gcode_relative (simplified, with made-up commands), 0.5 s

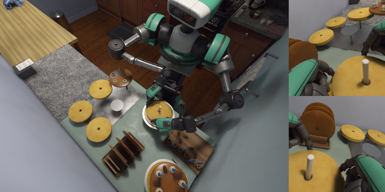R 424 16 118, 20 26 -94, 81 -58 1, 59, tips 9 -4 124, 14 96 126, 6 43 72, -10 41 64, -21 39 58. L 509 99 120, -29 -22 -93, -57 82 -2, 56, tips 9 1 124, 14 -95 126, 7 -44 72, -10 -40 65, -21 -39 59. Base. Camera 790 142 887, -44 -24 -87, -50 87 1

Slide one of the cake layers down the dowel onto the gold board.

T1 G91 G1 X-15.3 Y-12.5 Z-5.9 A0.0 B0.0 C0.0 S60.5
T1 M100 (thumb) -0.8 -1.7 0.0
T1 M100 (index) 0.4 1.1 -0.2
T1 M100 (middle) 0.0 0.0 1.6
T1 M100 (ring) 0.1 -0.2 2.3
T2 G91 G1 X12.9 Y15.4 Z-6.7 A0.0 B0.0 C0.0 S60.9
T2 M100 (thumb) 0.3 4.8 -0.7
T2 M100 (index) 0.1 -2.5 -0.1
T2 M100 (middle) -1.0 0.0 1.4
T2 M100 (ring) 0.0 0.1 1.0
